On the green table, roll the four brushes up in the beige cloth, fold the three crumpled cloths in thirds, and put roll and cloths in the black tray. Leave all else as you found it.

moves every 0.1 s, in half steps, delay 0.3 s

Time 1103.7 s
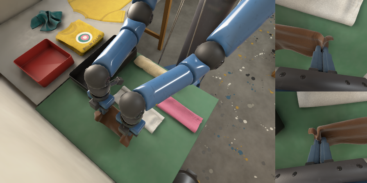C563 R464660314492599490581500441006e501602392 L492660292493599492581500441006e561604344

hold
hold
R504496507499506498500 L501496502499504498500
R508492516498510497500 L502492506501510497500
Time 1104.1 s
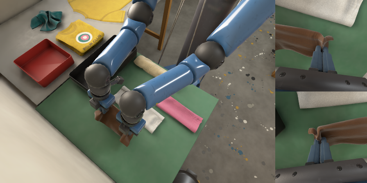C563 R464660314492599490581501441006e501602393 L493660292494599492581500441006e561605344

R512490523498514497500 L501488509502514499500
R514488526498518497500 L500486512500516500500
R517486530498520497500 L501484513500520500500
R520486535498522497500 L500484514502524499500
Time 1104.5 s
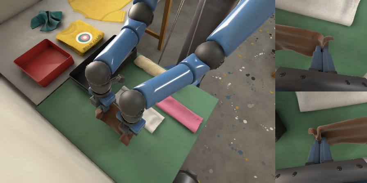C563 R465658316493599490578499437006e502604394 L493659293494600493577500437006e560604344

R521486537497524495500 L501484516501524497500
R523486535495526496500 L501486516501524497500
R523486535495526496500 L500486519501526497500
R524488534495526496500 L499488517502526499500
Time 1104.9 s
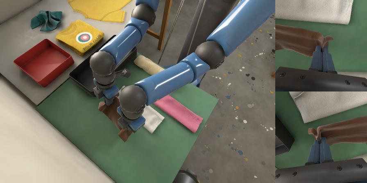C563 R469655323494599488566495425005e505610401 L493655296493600494566500425006e561605345

R525492532496524498500 L499492517502524499500
R524494530496522498500 L498494515501522497500
R524496530498524497500 L499496517501524497500
R524498530498524497500 L497496518502524499500
